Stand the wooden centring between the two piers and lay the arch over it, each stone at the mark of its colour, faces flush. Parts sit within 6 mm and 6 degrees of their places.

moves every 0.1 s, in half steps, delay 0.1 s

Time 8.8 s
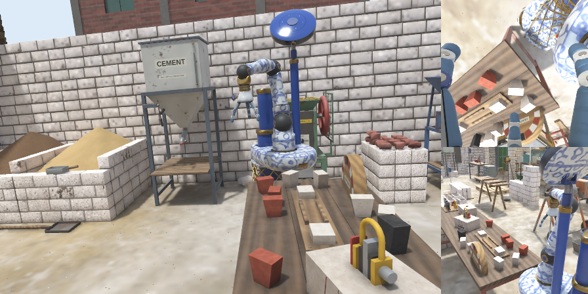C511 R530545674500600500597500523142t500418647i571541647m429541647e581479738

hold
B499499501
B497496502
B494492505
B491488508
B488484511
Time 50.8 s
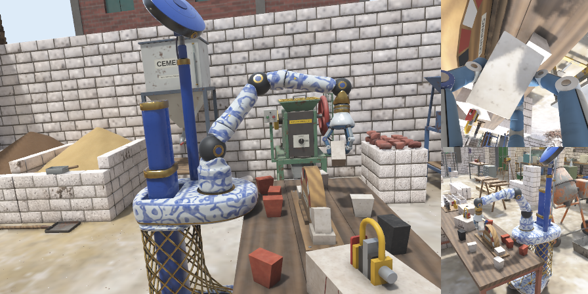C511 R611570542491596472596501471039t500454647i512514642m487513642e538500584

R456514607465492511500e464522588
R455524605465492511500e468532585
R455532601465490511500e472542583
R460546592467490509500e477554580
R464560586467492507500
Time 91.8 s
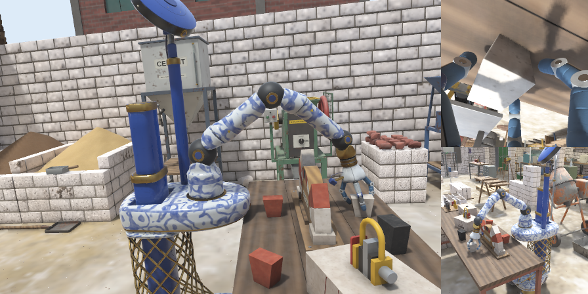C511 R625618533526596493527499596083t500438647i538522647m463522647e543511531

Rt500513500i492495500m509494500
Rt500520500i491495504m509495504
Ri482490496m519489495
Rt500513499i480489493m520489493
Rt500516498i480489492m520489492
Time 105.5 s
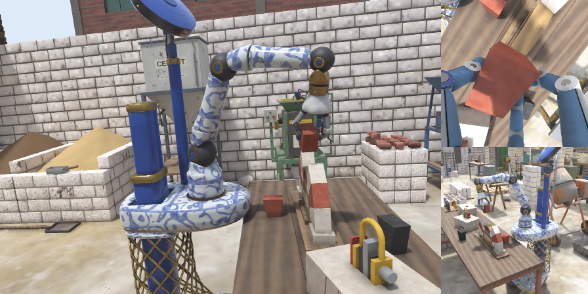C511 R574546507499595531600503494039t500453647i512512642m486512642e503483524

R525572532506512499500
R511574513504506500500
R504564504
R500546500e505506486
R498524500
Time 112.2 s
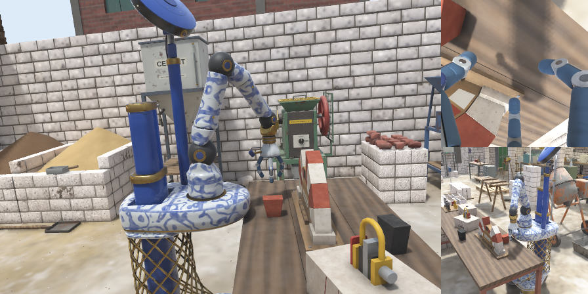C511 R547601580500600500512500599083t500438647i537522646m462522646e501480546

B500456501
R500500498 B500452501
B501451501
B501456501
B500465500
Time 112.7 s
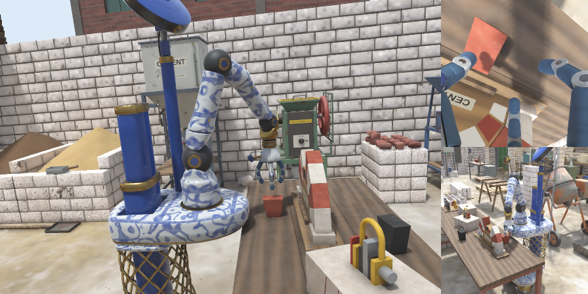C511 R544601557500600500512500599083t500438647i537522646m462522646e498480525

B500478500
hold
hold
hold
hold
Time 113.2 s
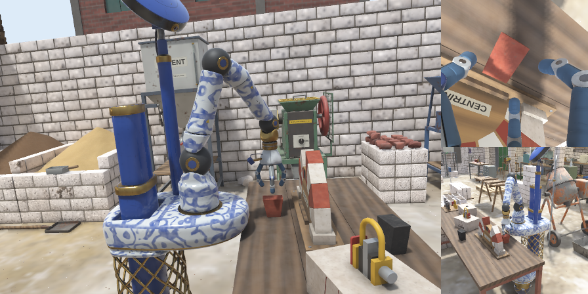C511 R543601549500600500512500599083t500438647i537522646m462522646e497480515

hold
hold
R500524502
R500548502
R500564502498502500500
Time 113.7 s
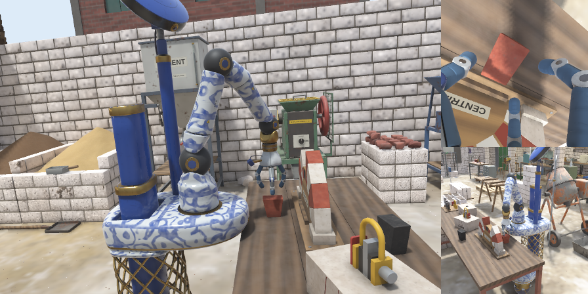C511 R543604550500600500512500599083t500438647i537522646m462522646e498481515

R498564500
R498556500
R500544498
R500522500
R500506500
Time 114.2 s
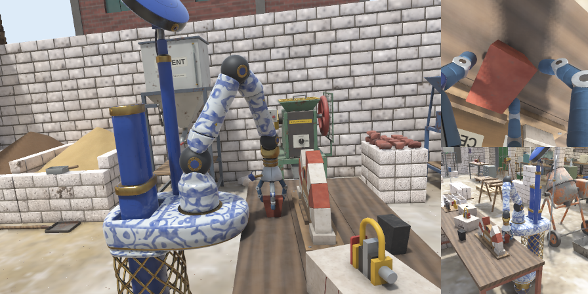C511 R543618549500600499513501599083t500438647i537522646m462522646e512487518

hold
hold
Rt500521500i488493501m513493501
Ri490494503m511494502
Ri480488494m520489494
Rt500514499i481488493m520489493
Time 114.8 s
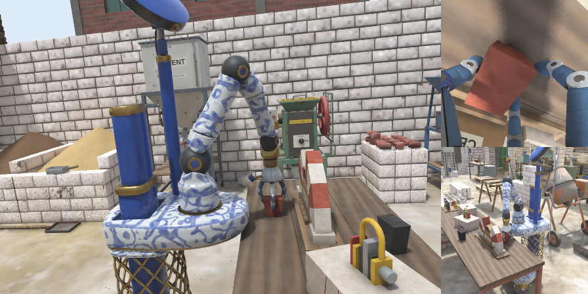C511 R543618550500600499513501599069t500448647i533519647m467519647e513487518

Rt500517497i481488491m519488491
Rt500522495i483486490m516486490
Rt500526493i486484489m514483489
Rt500530492i488480489m512480489
Rt500534490i490477488m510477488
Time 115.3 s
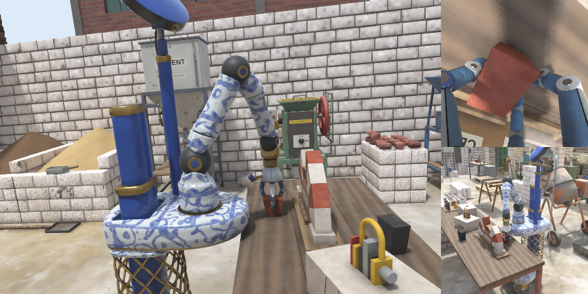C511 R543619550500600499513501599041t500453647i513513642m486513642e513487518

Rt500535489
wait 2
R500476498
R500452498500502500500
R502428500500510498500
R504416502500520496500
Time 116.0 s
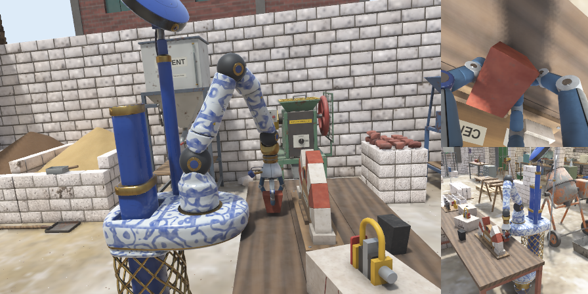C511 R543612549500600500514500599040t500453647i513513642m486513642e509485517

R506418501497528494500
R506426501497534492500
R508432501497538492500
R510434501495538492500
R510436499495540492500
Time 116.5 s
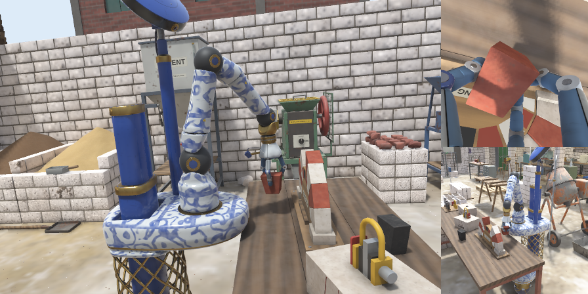C511 R545593549506600497541500591040t500453647i513512642m486512642e490479516

R510438499493538495500
R510438501493538495500
R514436501493538495500
R516438501493538495500
R518438500493538495500
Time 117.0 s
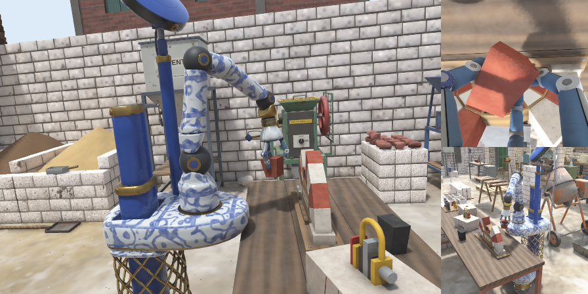C511 R547578549509599490568501573040t500453647i513512642m486512642e481477517

R522440500492538497500
R526442500492538497500
R536448501492538497500
R542454500492538497500
R550468499492536497500
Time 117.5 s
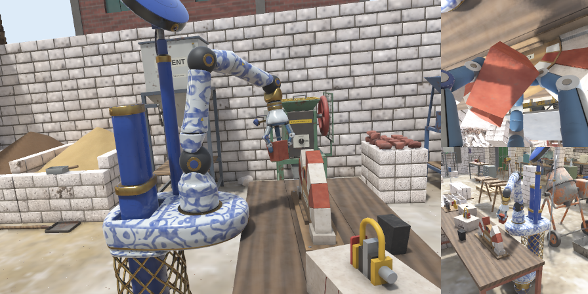C511 R555562549507598480591502542040t500453647i513512642m486512642e485478518

R558478499492538499500
R564488498490538499500
R564496498490538499500
R562500498492538499500
R564500498492536499500
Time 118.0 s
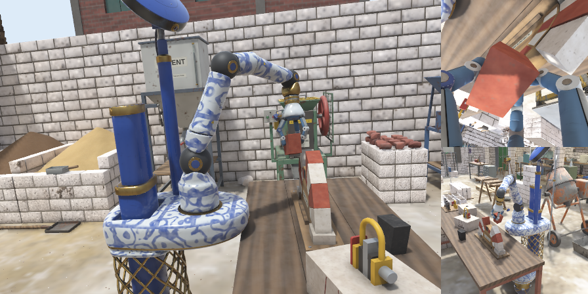C511 R570558548499596471600504508040t500453647i513512642m486512642e504483520

R566510498492532501500
R562520498494528501500
R542532498496518500500
R518536500498508500500
R502524500
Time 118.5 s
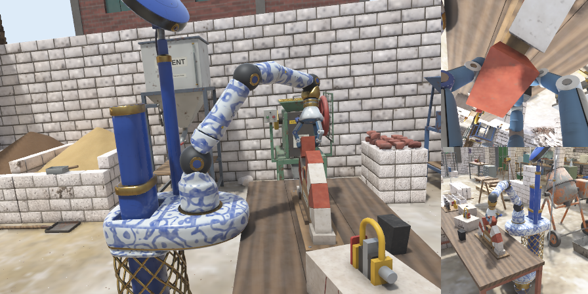C511 R584562548491594467599504485040t500453647i513512642m487512642e522494524

hold
hold
hold
R502504498500498496500
R504512498499496494500
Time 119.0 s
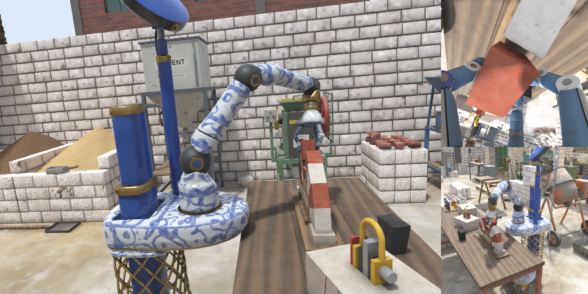C511 R584566548491594467599504484040t500453647i513512642m487512642e523495525

R502516498
R500518498500498498500
R500516498500500498500
R500512500
R500506500
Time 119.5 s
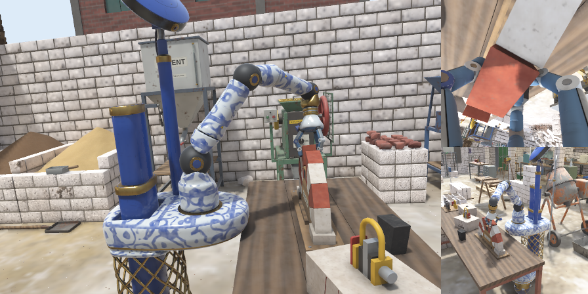C511 R585571547495594466599500486040t500453647i513512642m487512642e522494524

hold
hold
Rt500480499i510506498m490506498
Rt500471496i509505497m491505497
Rt500469494m492505497
R500502500t500485497i510507498m492506497
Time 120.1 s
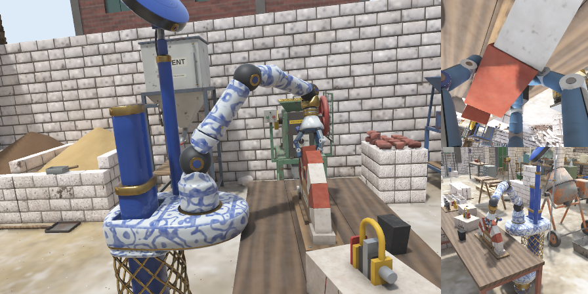C511 R585571547495594467599500485055t500439647i518514639m482514640e522494524

Rt500506502i516509502m484508502
Rt500513504i514506505m486506505
Rt500512503i507501505m492501505
Rt500507501i503498504m497499504
Ri502499504m498499504
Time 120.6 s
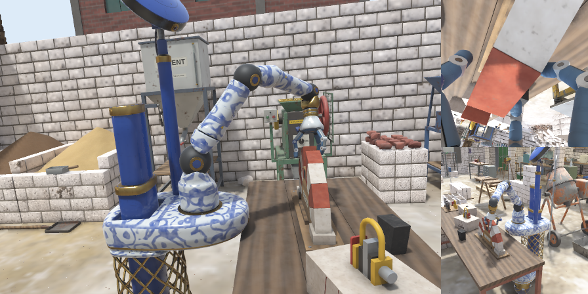C511 R585572547495594467599500485083t500435646i535523643m465523642e522494524

Rm497500503
Ri501500502m498500502
hold
R500496500
R503474508
R507446511
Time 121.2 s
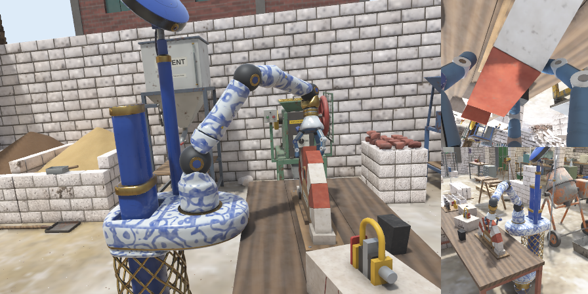C511 R585571547495594467599500485083t500438647i537522647m462522646e522494524

R514424503500498500500
R523418484
R532426453500496500500
R539442426500496500500
R544460410500494500500
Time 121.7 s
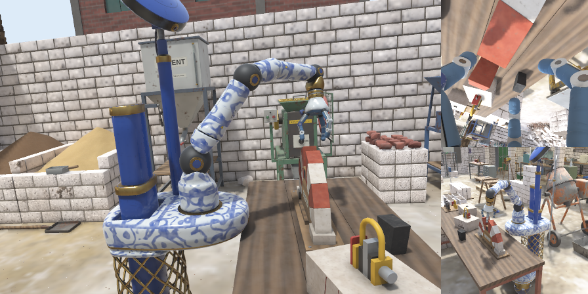C511 R591552542496594467599500488083t500438647i537522647m462522646e522494524

R545476403500494500500e516508460
R547488401500494500500
R547494401500494498500
R547498401500494498500
R547498401500494498500
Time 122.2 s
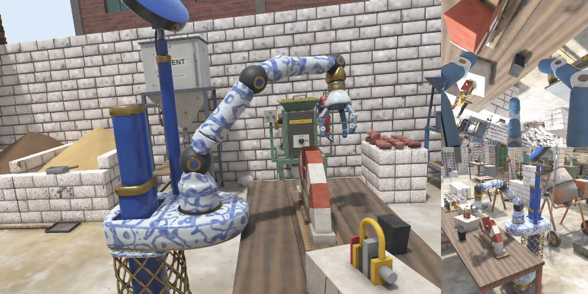C511 R603548517498595468600500493083t500438647i537522647m462522646e526496515

R549504399500494500500
R547510403500494500500
R545518403500494500500
R545528405500494498500
R540548416500492498500
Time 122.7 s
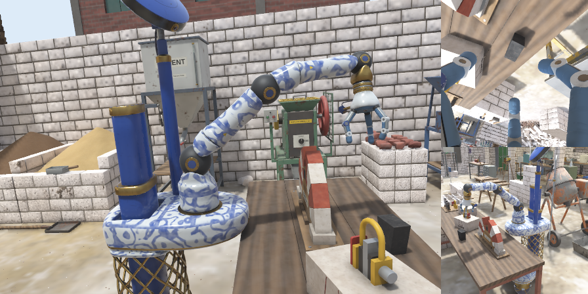C511 R615550491499595468600501498083t500438647i537522647m462522646e535505507

R533568427500492498500
R523584444500494498500
R514596457500494498500
R509602465500494498500
R505600469
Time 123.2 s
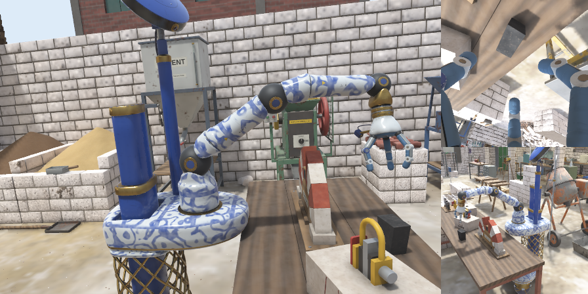C511 R622571474501595469600500504083t500438647i537522647m462522646e540513498

R504592476502498500500e506520473
R502584480e508522475
R501568484500498500500
R501552490
R499528494
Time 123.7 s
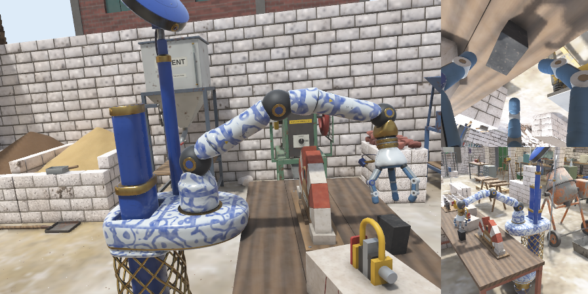C511 R623593469502595469600500506083t500438647i537522647m462522646e542518492

hold
R500498500
hold
R500504498
R499524492
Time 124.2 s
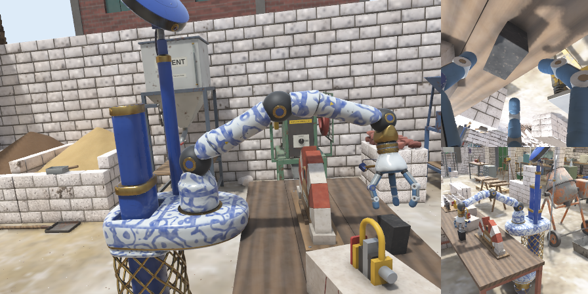C511 R623595468502595469600500506083t500438647i537522647m462522646e542519492

R501550484500502498500
R502568482
R500572482
R501562486
R501548490
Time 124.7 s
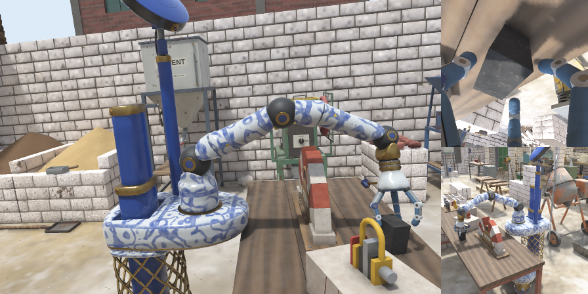C511 R623610464502595469600499505083t500438647i537522647m462522646e544524490

R499526494
hold
hold
hold
Rt500513500i492495500m508495500
Rt500521500i491495503m509495503
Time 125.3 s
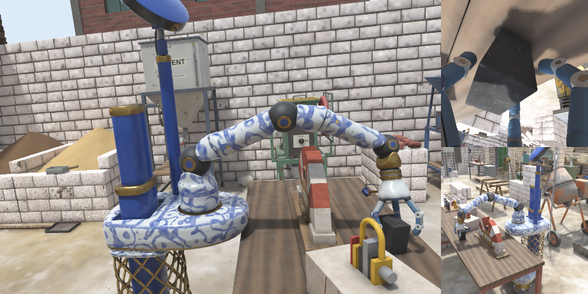C511 R623615463502595469600499505083t500438647i537522647m462522646e545527489

Rt500518500i482489496m518490497
Rt500514499i480488493m520489493
Rt500520497i480488492m520489492
Rt500525495i482488490m518488490
Rt500530493i484486489m515485489
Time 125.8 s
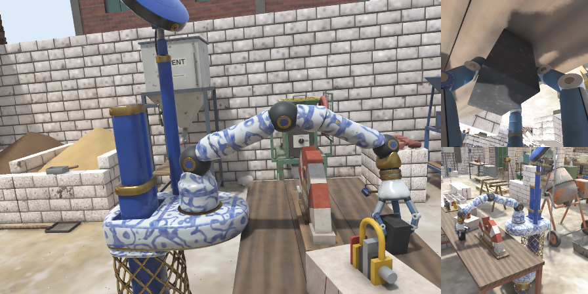C511 R623615463502595469600499505045t500452647i518513644m482513643e545527489

Rt500533491i487483489m513482489
Rt500534490i490483491m510482491
Rt500535489i491483492
Rm509482492
hold
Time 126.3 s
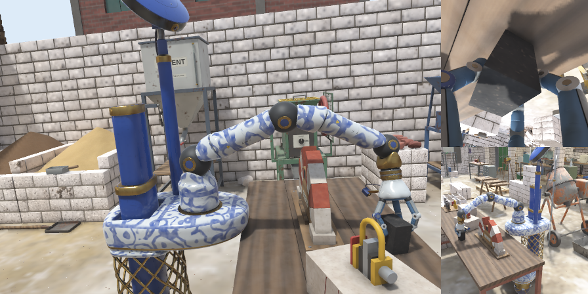C511 R623615463502595469600499505040t500455647i513514642m487514642e546527489

R498496500
R498476500
R500450500
R500420500
R498398502
R498384502
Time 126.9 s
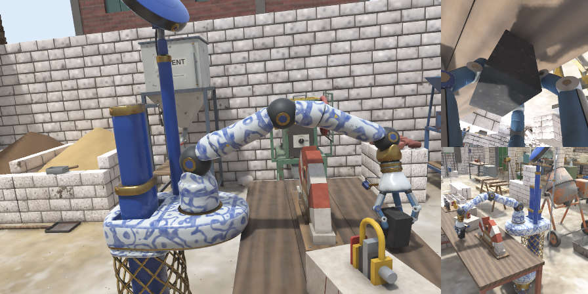C511 R623607463503595469600499505040t500455647i513514642m487515642e544523490

R496380504500502502500
R495380509500504502500
R493380511500506502500
R490380517500506502500
R486382521500506500500
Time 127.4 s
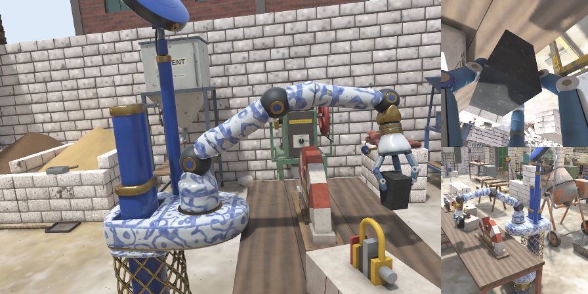C511 R622577465502595469600499503040t500455647i513514642m487515642e540515493

R480386528498506500500
R477388536498506502500
R470398547500506502500
R463408560500506502500
R451424573500506502500e466454523
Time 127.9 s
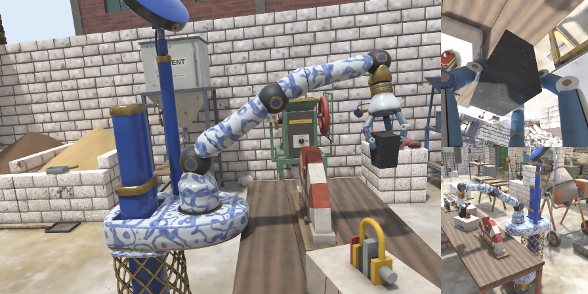C511 R617549473500595469600499498040t500455647i513514642m487515642e539512500

R445442583500506502500e450440521
R438460592500506502500e440434526
R437478596500508502500e440442530
R437490598500508502500e444452529
R437494596500506502500
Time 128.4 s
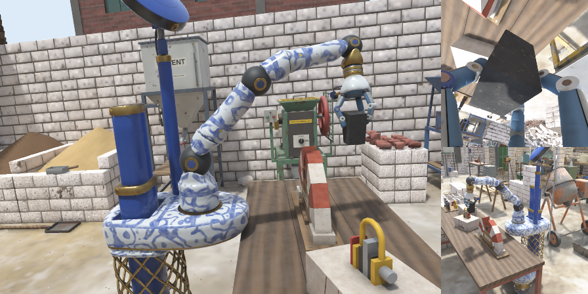C511 R604536495498595469600499492040t500455647i513514642m487515642e526496506

R437494598500506502500
R437496598500506502500
R439502596502506502500
R444512588502506502500
R458536566
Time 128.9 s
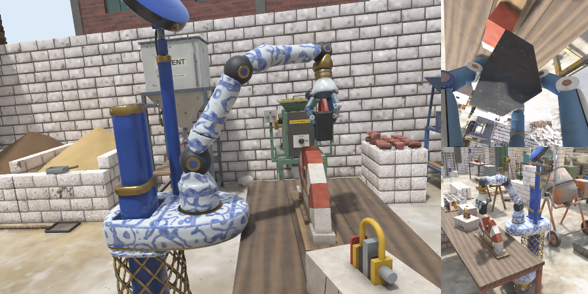C511 R588537520497595469599499487040t500455647i513514642m487515642e513487514

R475558538
R491558515
R496544504
R498522500500500502500
hold
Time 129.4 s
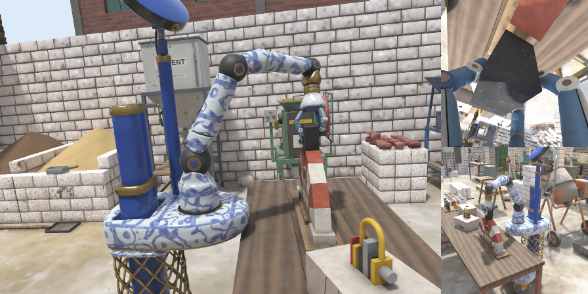C511 R582550530496595469599500485040t500455647i513514642m487515642e510486516

hold
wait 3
R498494502
hold
hold
hold
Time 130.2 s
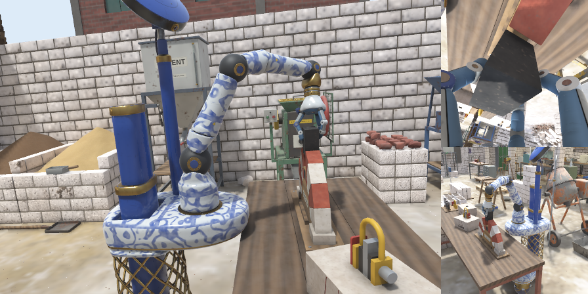C511 R582551530495595469599500485040t500455647i513514642m487515642e511486516

R500504500
R500516500502502502500
R500528498
R500534498
R498534500502500500500
R498532502
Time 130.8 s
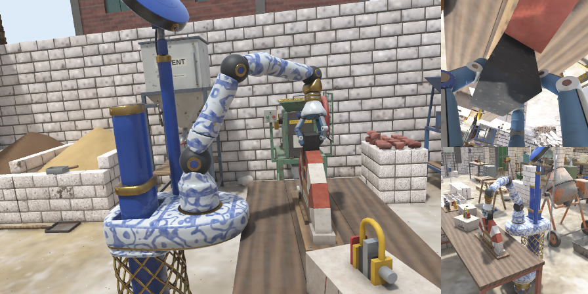C511 R582558530494595470599501484040t500455647i513514642m487515642e512486516

R498526500
R500518500
R500506500
hold
hold
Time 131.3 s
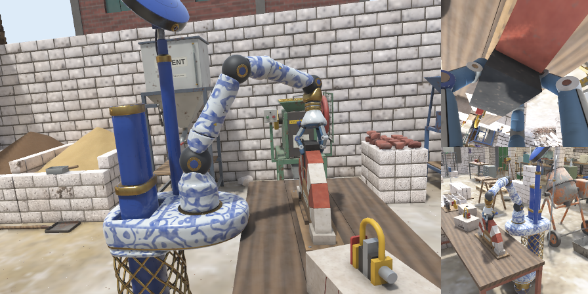C511 R582565530495595470599500484040t500455647i513514642m487515642e513487516

hold
Rt500488500i503499498m497498498
Rt500473498i509505498m491505498
Rt500469495i509505497m491505497
Rt500476496i508506497m492506497
R498504500t500500501i514507501m486507501
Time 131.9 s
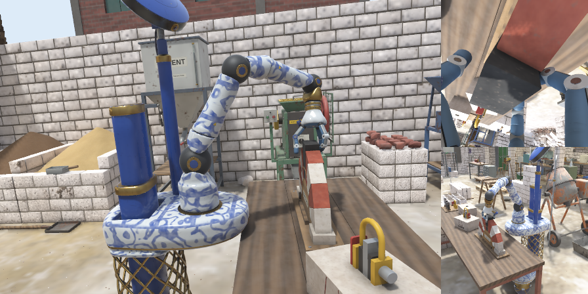C511 R582564530495595471599501484068t500428644i520518640m480518640e513487516

Rt500511503i517506505m483506505
R500502500t500513503i511502505m489501505
Rt500508501i506499504m494499504
Ri503499503m497499503
hold
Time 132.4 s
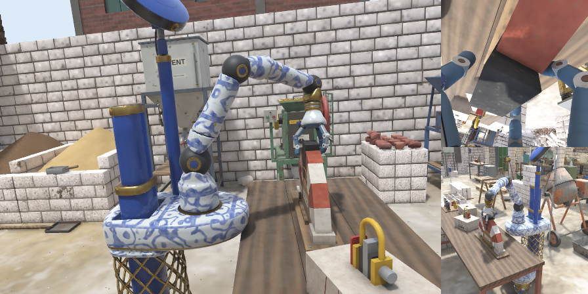C511 R582565530494595471599501484082t500437647i536522645m465522644e513487516

Rm499500502
Ri500499501m500499501
R500496500
R502476504
R505450508
R503428510
R499420510
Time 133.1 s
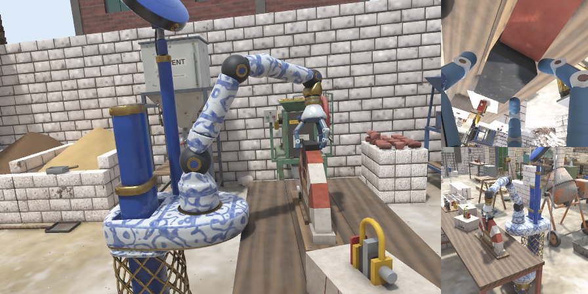C511 R582558531495595471599501484083t500438647i537522647m463522647e512487516

R482422506
R464428499
R455440496
R461456496
R478476496
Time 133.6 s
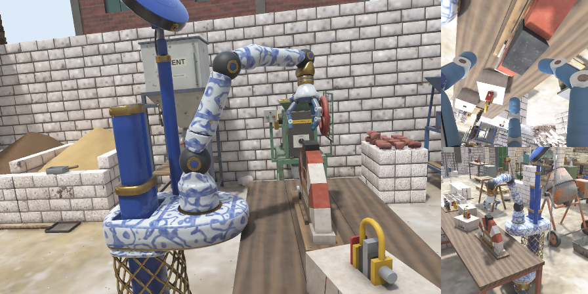C511 R576541532495596471599500484083t500438647i537522647m463522647e505483516

hold
hold
R500500500
hold
hold
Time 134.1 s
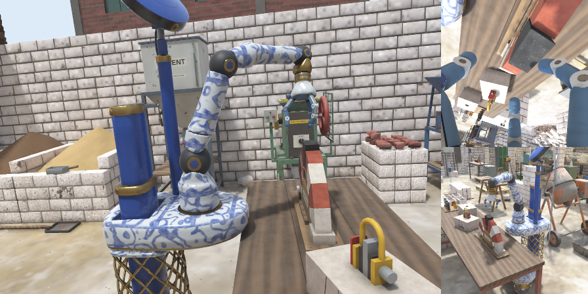C511 R573538531495595471599501484083t500438647i537522647m463522647e503482516

hold
hold
hold
hold
hold
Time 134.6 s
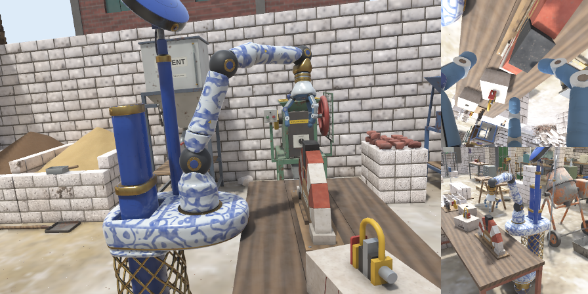C511 R573538531495595471599501484083t500438647i537522647m463522647e503482516

done
